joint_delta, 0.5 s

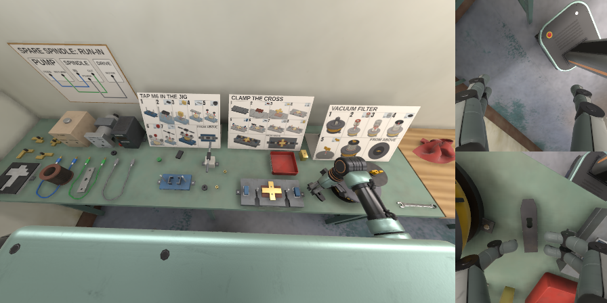R joints -8 38 98 38 -89 -113, 382 -424 890, 0 1 -100, -47 88 0, 37, tips 0 -28 130, 12 26 130, -12 26 131. L joints -58 32 123 18 -62 69, 108 330 832, 0 0 -100, -64 -77 0, 126, tips 0 75 145, 12 -74 147, -12 -74 147. Torso joints 861. Base. Camera 121 2 1609, 54 2 -84, 3 -100 0

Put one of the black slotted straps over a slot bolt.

R501494502490497501499t500501500i500500500m500500500 B500500500
